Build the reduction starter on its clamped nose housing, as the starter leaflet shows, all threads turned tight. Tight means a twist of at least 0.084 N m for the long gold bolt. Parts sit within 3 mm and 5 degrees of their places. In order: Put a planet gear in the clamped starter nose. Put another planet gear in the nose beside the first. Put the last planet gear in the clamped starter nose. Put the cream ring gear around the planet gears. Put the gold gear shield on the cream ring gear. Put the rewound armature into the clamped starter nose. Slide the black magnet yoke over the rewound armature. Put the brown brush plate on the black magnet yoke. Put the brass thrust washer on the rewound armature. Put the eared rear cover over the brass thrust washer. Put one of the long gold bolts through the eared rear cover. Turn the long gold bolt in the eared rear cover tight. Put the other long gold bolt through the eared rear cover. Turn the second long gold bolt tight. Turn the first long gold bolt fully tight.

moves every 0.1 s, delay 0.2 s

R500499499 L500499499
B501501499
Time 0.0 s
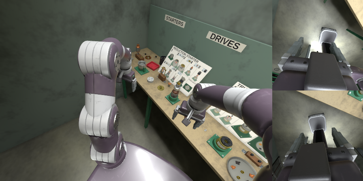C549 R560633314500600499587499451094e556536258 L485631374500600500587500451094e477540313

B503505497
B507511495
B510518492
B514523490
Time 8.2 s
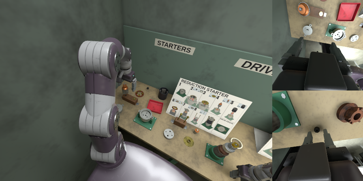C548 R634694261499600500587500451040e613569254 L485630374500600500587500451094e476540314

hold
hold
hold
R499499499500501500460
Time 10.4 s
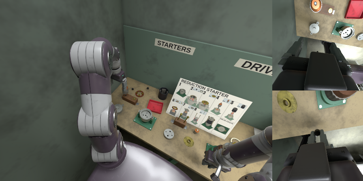C548 R592680276501600500587500450019e587554268 L470630375500600500587500451094e472540314

R452486531e453491503
R454485533e454491497
R454487533e461494502 L499498498500500500500
R453491534501500502500e468498509
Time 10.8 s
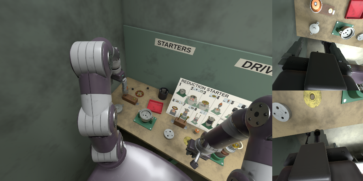C549 R572674287501600500587499450019e570549275 L470630374500600500587500451094e472540313

R455492537e472500510
R457492539e474503510 L501500499
R458492540e476505511
R460493540e479509514
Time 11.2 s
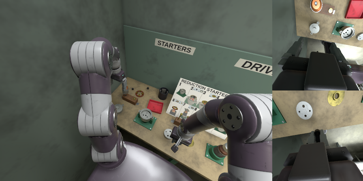C549 R555671302501600500587499450019e556548277 L470630375500600500587500451094e472540314

R462494541e480511516
R464494543e482513517
R465494545
R467495546
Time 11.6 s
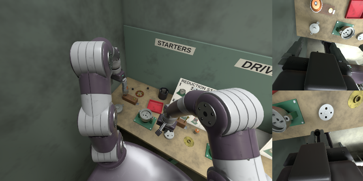C549 R539669319501600500587499450019e547551282 L471630375500600500587500451094e472540314

R469496546
R473497542
R477498538
R482501531
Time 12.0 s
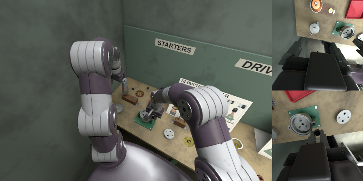C549 R526667338501600500587499450019e540558290 L471630374500600500587500451094e472540313

R486505524
R491508514
R496508506
R499505501
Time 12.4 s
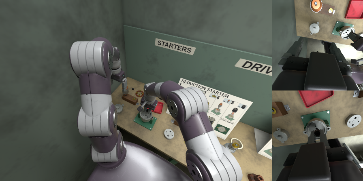C549 R519668350500600500587499450019e536567297 L471630374500600500587500451094e472540313

hold
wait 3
R501499498 L501498498
R502499498
hold
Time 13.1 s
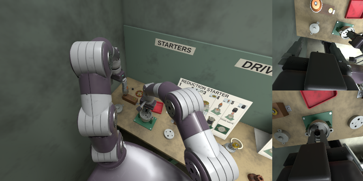C549 R518670351500600500587500450019e535569299 L471630374500600500587500451094e472540313

hold
L500499498
hold
R500503499
R501509498
R501514498
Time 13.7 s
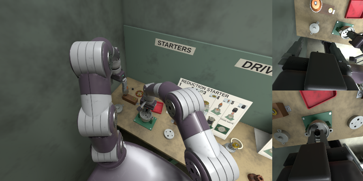C549 R519670351500600500587500450019e535569299 L471630374500600500587500451094e472540313

R501514499
R500513499
R500511499
R500508498
